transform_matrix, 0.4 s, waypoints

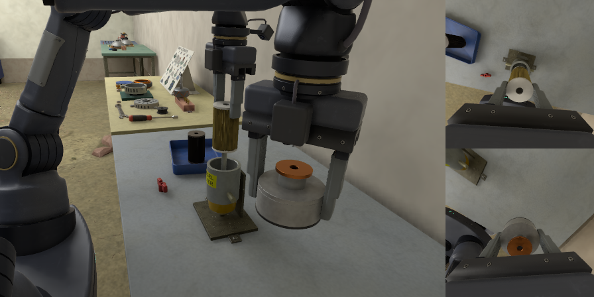R 423 -270 248, 0 0 -100, 65 -76 0, 73. L 462 36 265, -1 0 -100, 18 -98 0, 52. Base. Camera 242 -524 429, 33 86 -39, 94 -34 4
right matrix: 0.762 0.648 -0.002 0.423 0.648 -0.762 0.001 -0.270 -0.001 -0.002 -1.000 0.248; gripper: 0.073
left matrix: 0.983 0.183 -0.005 0.462 0.183 -0.983 0.000 0.036 -0.005 -0.001 -1.000 0.265; gripper: 0.052
base: 0.000 0.000 0.000

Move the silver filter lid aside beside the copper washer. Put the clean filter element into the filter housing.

right matrix: 0.765 0.645 -0.001 0.424 0.645 -0.765 0.001 -0.270 0.000 -0.001 -1.000 0.249; gripper: 0.062
left matrix: 0.982 0.190 -0.003 0.461 0.190 -0.982 -0.005 0.036 -0.004 0.004 -1.000 0.205; gripper: 0.049
